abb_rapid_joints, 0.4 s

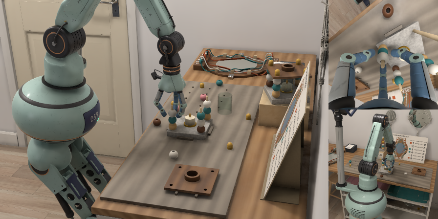R joints 8 22 120 3 30 -40, 391 -56 884, -1 0 -100, 87 49 0, 42, tips 0 -29 146, 25 14 146, -25 14 146. Torso joints 268. Base. Camera 832 -1617 1640, -26 87 -42, 96 27 -3
MoveAbsJ [7.8,22.0,120.3,2.5,29.8,-39.5], vmax, fine, tool0;
g_MoveTo 41.7;
Set_thumb [0.0,-29.5,146.3];
Set_index [24.5,14.4,145.7];
Set_middle [-25.0,13.9,146.1];
Set_torso [268.2];
Set_base [0.0,0.0,0.0];

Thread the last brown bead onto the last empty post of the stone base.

MoveAbsJ [7.3,16.7,121.0,2.1,34.4,-40.6], vmax, fine, tool0;
g_MoveTo 43.1;
Set_thumb [0.0,-29.7,145.7];
Set_index [25.3,14.5,145.2];
Set_middle [-25.5,14.5,146.4];
